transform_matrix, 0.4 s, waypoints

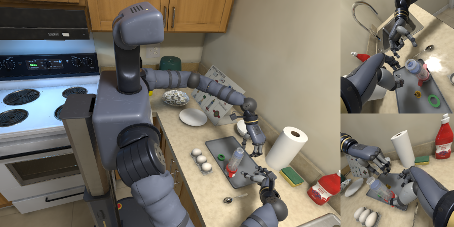R 562 -133 1056, -18 85 -49, 98 21 0, 46, tips 15 5 125, 15 88 126, 6 44 74, -10 41 66, -21 39 60. L 595 -38 1077, -1 0 -100, -25 97 0, 36, tips 15 -22 124, 24 -73 125, 6 -73 125, -10 -40 65, -21 -39 59. Base. Camera 50 -524 1719, 21 77 -61, 98 -20 9
right matrix: -0.097 0.978 -0.184 0.562 0.476 0.208 0.854 -0.133 0.874 -0.005 -0.486 1.056; gripper: 0.046; thumb: 0.015 0.005 0.125; index: 0.015 0.088 0.126; middle: 0.006 0.044 0.074; ring: -0.010 0.041 0.066; little: -0.021 0.039 0.060
left matrix: -0.968 -0.252 -0.007 0.595 -0.252 0.968 0.001 -0.038 0.006 0.002 -1.000 1.077; gripper: 0.036; thumb: 0.015 -0.022 0.124; index: 0.024 -0.073 0.125; middle: 0.006 -0.073 0.125; ring: -0.010 -0.040 0.065; little: -0.021 -0.039 0.059
base: 0.000 0.000 0.000

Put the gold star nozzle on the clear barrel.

right matrix: -0.101 0.976 -0.192 0.562 0.461 0.217 0.861 -0.140 0.882 -0.002 -0.472 1.070
left matrix: -0.969 -0.246 0.003 0.592 -0.246 0.969 0.001 0.024 -0.003 0.000 -1.000 1.002; gripper: 0.022; thumb: 0.016 -0.034 0.122; index: 0.023 -0.065 0.125; middle: 0.006 -0.067 0.124; ring: -0.010 -0.040 0.063; little: -0.021 -0.039 0.057
